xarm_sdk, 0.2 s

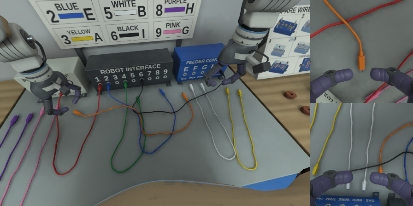R 349 -273 135, 0 0 -100, 0 100 0, 22, tips 0 -20 130, 0 19 130. L 410 246 55, 0 0 -100, -81 58 0, 23, tips 0 20 130, 0 -19 131. Base. Camera 108 -14 414, 59 -11 -80, -18 -98 0
right.set_servo_cartesian([348.7, -272.6, 134.8, -179.8, 0.1, -179.7])
right.set_gripper_position(149)
right.move_thumb(0.0, -19.6, 130.1)
right.move_index(0.0, 19.1, 130.4)
left.set_servo_cartesian([410.2, 246.2, 55.1, 179.8, -0.2, -125.4])
left.set_gripper_position(152)
left.move_thumb(0.0, 20.1, 129.7)
left.move_index(0.0, -19.1, 131.1)
base.move(0.0, 0.0, 0.0)

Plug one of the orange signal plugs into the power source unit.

right.set_servo_cartesian([349.1, -272.3, 134.8, -179.8, 0.1, -179.8])
right.set_gripper_position(151)
right.move_thumb(0.0, -19.5, 129.6)
right.move_index(0.0, 19.2, 130.2)
left.set_servo_cartesian([411.4, 245.1, 17.8, 179.9, -0.2, -125.9])
left.set_gripper_position(156)
left.move_thumb(0.0, 20.0, 129.7)
left.move_index(0.0, -20.0, 131.0)
base.move(0.0, 0.1, 0.0)
